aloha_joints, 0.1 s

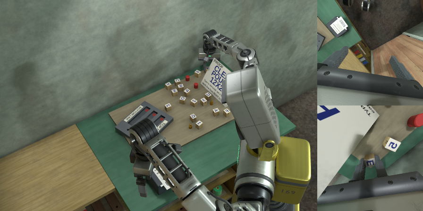R joints 90 80 -112 38 -73 77 -143, 308 -722 40, 0 0 -100, 99 16 0, 25. L joints -21 144 55 82 139 -110 37, 372 233 448, 0 0 -100, 0 100 0, 110. Torso joints 382. Base. Camera 160 836 1453, 18 -65 -74, -97 -23 -4
[-0.375, 2.514, 0.956, 1.427, 2.430, -1.918, 0.651, 1.00, 1.576, 1.402, -1.951, 0.668, -1.269, 1.339, -2.504, 0.23, 0.382, 0.000, 0.000, 0.000]

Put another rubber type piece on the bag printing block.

[-0.375, 2.513, 0.956, 1.427, 2.430, -1.918, 0.651, 1.00, 1.589, 1.406, -1.948, 0.674, -1.282, 1.349, -2.500, 0.00, 0.382, 0.000, 0.000, 0.000]
